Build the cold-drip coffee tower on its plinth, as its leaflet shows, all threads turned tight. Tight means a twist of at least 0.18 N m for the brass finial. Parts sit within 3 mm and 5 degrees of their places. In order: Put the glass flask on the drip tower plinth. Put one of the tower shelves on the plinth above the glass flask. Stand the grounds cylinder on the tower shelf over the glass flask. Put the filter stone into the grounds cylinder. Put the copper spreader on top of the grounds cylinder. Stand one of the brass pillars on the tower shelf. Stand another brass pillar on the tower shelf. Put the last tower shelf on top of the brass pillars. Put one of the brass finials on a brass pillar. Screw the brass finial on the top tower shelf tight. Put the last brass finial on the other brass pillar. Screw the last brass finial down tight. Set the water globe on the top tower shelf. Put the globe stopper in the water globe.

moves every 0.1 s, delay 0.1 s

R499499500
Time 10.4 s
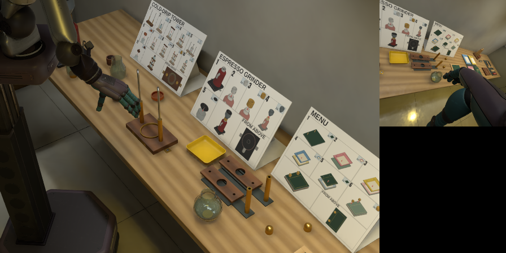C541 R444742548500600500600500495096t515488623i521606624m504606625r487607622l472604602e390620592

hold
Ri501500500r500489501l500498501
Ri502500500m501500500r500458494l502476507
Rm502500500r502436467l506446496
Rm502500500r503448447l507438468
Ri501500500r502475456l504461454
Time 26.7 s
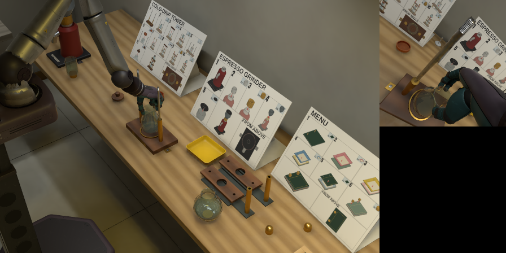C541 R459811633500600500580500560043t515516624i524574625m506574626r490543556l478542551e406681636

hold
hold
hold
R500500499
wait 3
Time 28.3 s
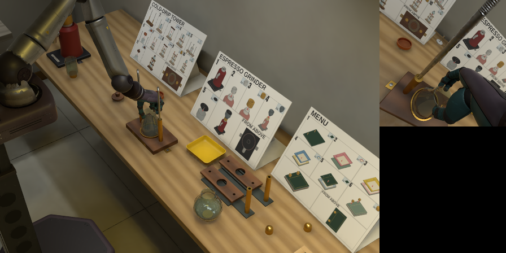C541 R459815633501600500580500560043t514516624i524574625m506574626r490543556l478542551e407686638

Rt500499500i500499500m500499500
Rt500498500i500502500m500502500
Rt500496500i500504500m500504500
R499499499t500492500i500511500m500511500r500499502l500499501
Rr500500504l501497503
Rt500497500i500506500r500499504l500499504
Rm500501499r501497504l501499503
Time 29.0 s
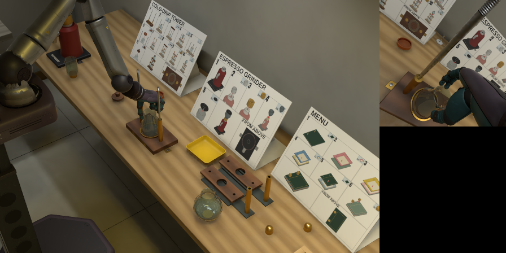C541 R459815634501600500580500560061t514507625i524584626m506584626r490543558l478541552e407686638

R500493499t501502500r500497504l501499506
R500481499r500500503
R502469500r500501504
R505463503r500500502e488466482
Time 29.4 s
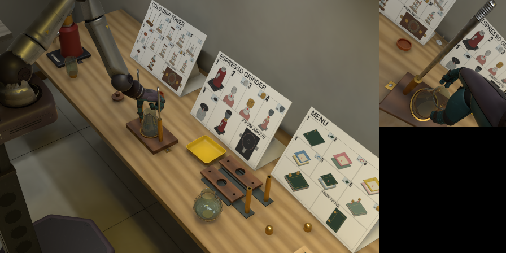C541 R459813634501600500580499560062t515508625i524585626m506585625r490540563l479539558e406684637

R513464508r500500502e491469480
R523470516r500499501e497476480
R533477520e506485479
R542484520e515493479
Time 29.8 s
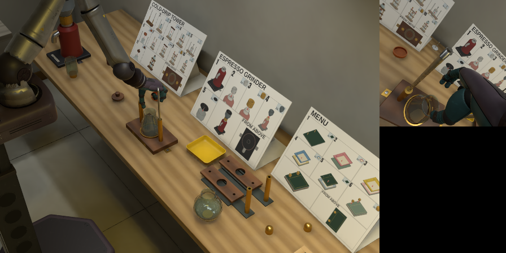C541 R462802636501600500580499560061t515508625i524585626m506585625r490540565l479539559e403673631

R548487508e524499475
R551489489e530501469
R551489469501500500500e532503465
R549490453e531505464
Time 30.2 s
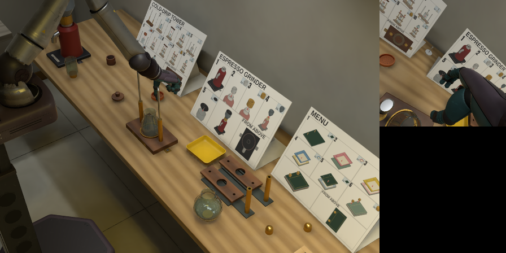C541 R477797641501600499580500560061t515508625i524585626m506585625r490540566l479539559e410671623

R545490444
R541491439
R538491437
R535492436
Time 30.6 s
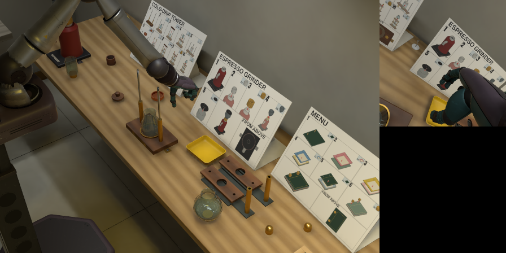C541 R493794625500600500580500560061t515508625i524585626m506585625r490540566l479539559e420673612

R534493435
R533495434
R533498434
R532503434
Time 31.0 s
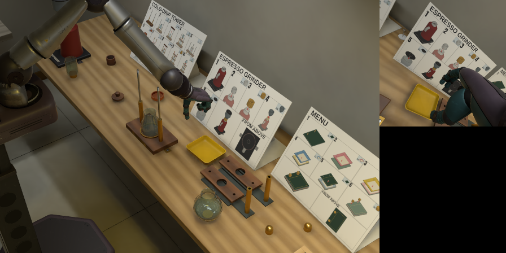C541 R506792604500600500580500560061t515508625i524585626m506585625r490540566l479539559e427677602

R531510436
R530518438
R528528442
R526538447
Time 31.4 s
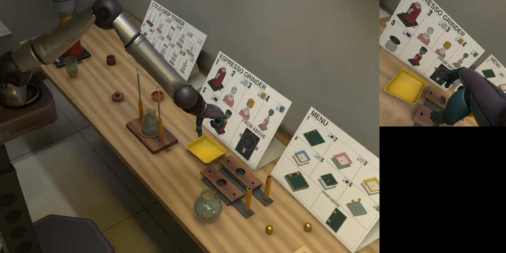C541 R517795582500600500580500560061t515508625i524585626m506585625r490540566l479539559e436687592

R521549455
R517557465
R512562475
R507562484
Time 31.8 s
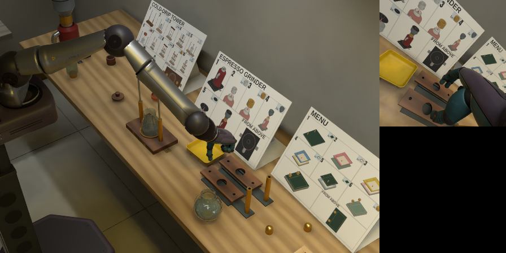C541 R525807568500600500580500560061t515508625i524585626m506585625r490540566l479539559e444705581

R503555491
R501543496
R500528498
R500515500
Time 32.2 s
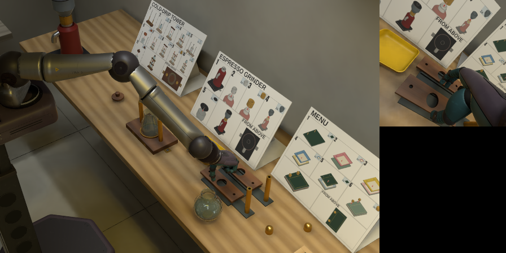C541 R528829562500600500580500560061t515508625i524585626m506585625r490540566l479539559e447722574

hold
hold
hold
hold
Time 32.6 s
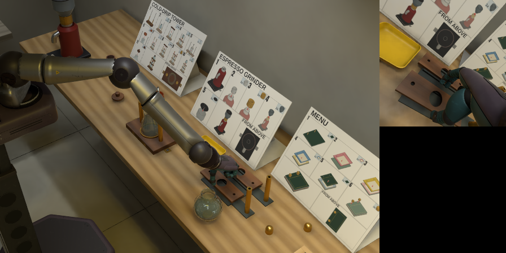C541 R528833562500600500580499560061t515508625i524585626m506585625r490540566l479539559e447726573

hold
hold
R498498501
hold
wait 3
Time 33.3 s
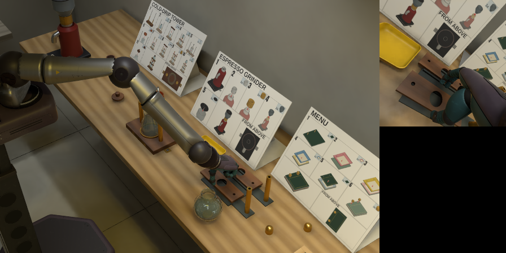C541 R528833562500600500580499560061t515508625i524585626m506585625r490540566l479539559e447726574

R498506500499500501500
R498513500
R498517500
R499516500
hold
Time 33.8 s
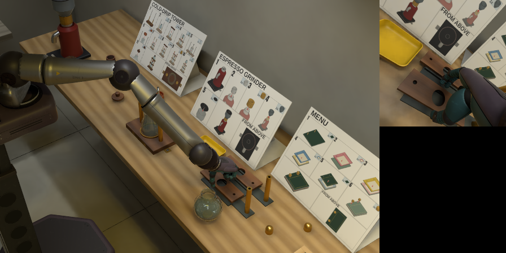C541 R528836562499600500580501560061t515508625i524585626m506585625r490540566l479539559e446729573

hold
R499500500
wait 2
Rt500504500i500496500m500495500
hold
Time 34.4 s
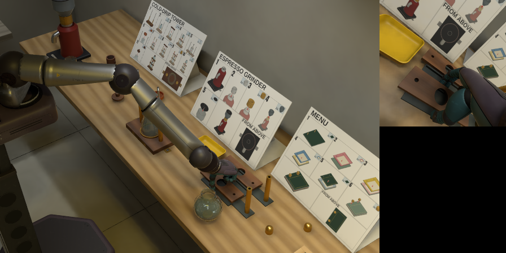C541 R528839562499600499580501560061t515508625i524585626m506585625r490540566l479539559e446732573

Rt500504500i500496500
Rt500499500i500495500m500501500
Ri500495500
Rt500505500i499498500m500497500
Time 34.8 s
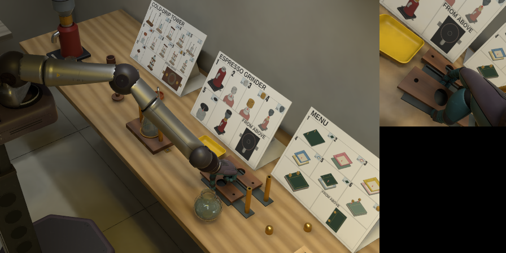C541 R528839562499600499580501560056t515510625i524581626m506582625r490540566l479539559e446732573

Rt501515499i499496499m500493499r500501498l500501498
Rt501523497i499493499m500490498r500500497l501500497
Ri499491499m500491498
Rt501521497i499489499m500489498r500500497l501500497
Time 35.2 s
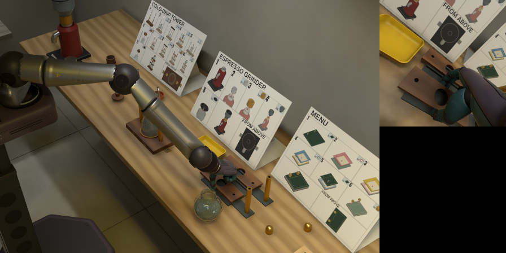C541 R528839562499600499580501560053t515512625i524581625m506580625r490540564l479539557e446732573

Ri499488499r500500497
Rl500500498
Rr500500497l500500498
hold
Rr500501497l500501498
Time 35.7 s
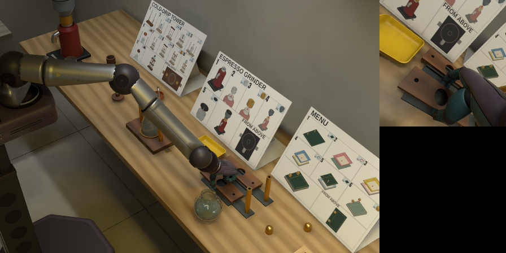C541 R528839562500600499580501560052t515512625i524580626m506580625r490540560l479539554e446732573

hold
R499497500
R498489501r499501499l500501499
R496478501
R488465505
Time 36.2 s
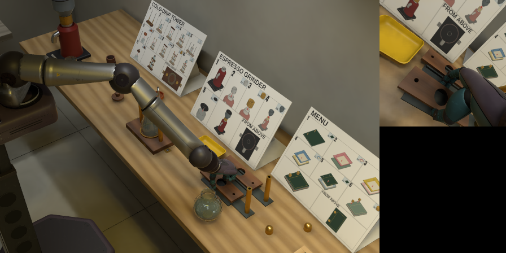C541 R528837562499600499580501560052t515512625i524580626m506580625r490541557l479541552e446731573

R477457510r500501499l500501499e498442513
R465453516
R454454521
R447456524
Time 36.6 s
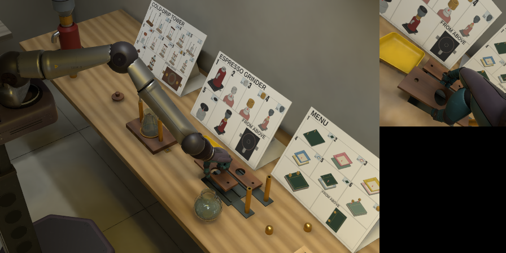C541 R520824565500600499580500560052t515512625i524580626m506580625r490542556l478542551e446714577

R444459525
R442461526
R442463526
R441464526
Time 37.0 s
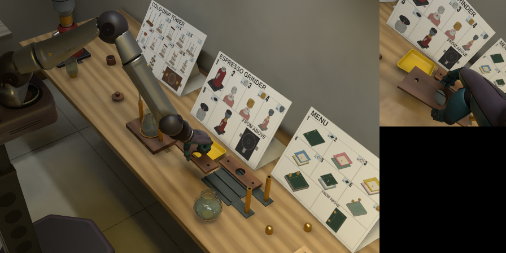C541 R502810573500600499580500560052t515512625i524580626m506580625r490542556l478542551e439691583

R441464526
R442464527
R443464528
R444463530
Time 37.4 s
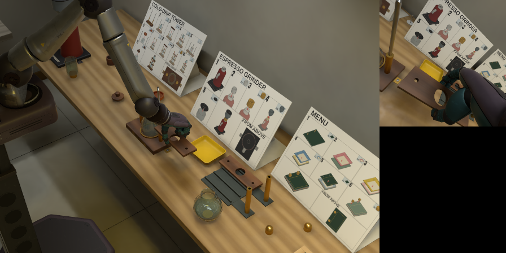C541 R486800580500600499580500560052t515512625i524580626m506580625r490542556l478542551e428673588

R446463532
R449462535
R452461538
R458459542
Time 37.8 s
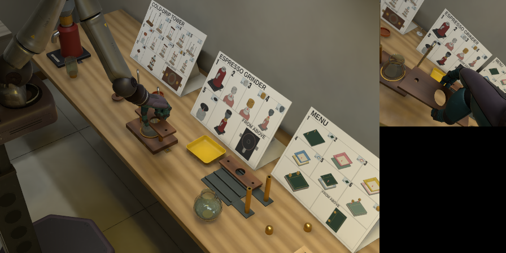C541 R466786592500600499580500560052t515512625i524580626m506580625r490542556l478542551e413658592

R465459546
R477459551500499500500
R488461555
R500464558
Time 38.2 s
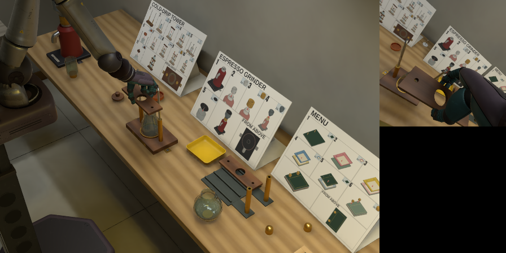C541 R455773608500600499580500560052t515512625i524580626m506580625r490542556l478542551e393646592

R508469558
R512480554
R512492547501500500500
R509506533
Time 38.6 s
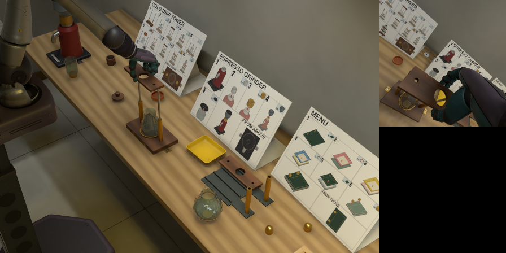C541 R457764626500600499579501561052t515512625i524580626m506580625r490542556l478542551e383643593

R505513520t500521497i500489499r500501499
R502512508
hold
hold
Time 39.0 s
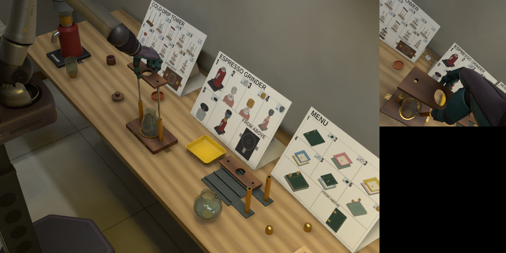C541 R458767634500600499579501561052t515512625i524580626m506580625r490543556l478542551e388645597

R499500499
hold
hold
hold
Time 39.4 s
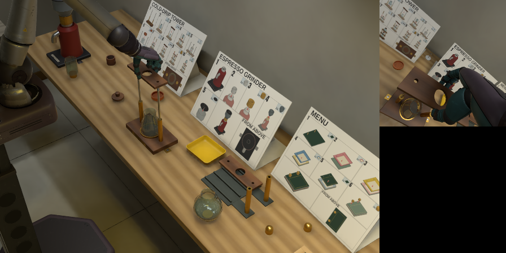C541 R458768634500600500579500561052t515512625i524580626m506580625r490543555l478542551e388646597

R500504499500501500500
R500508498500502500500
R500508498
R499505498500502499500
Rt502521496m499489497
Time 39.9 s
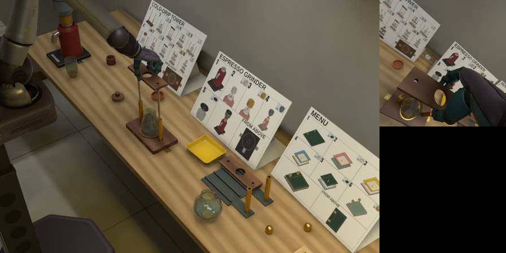C541 R459770634500600500580500560052t515512625i524580626m506580625r490543555l478542551e390647599

hold
R499499499500500500500
hold
hold
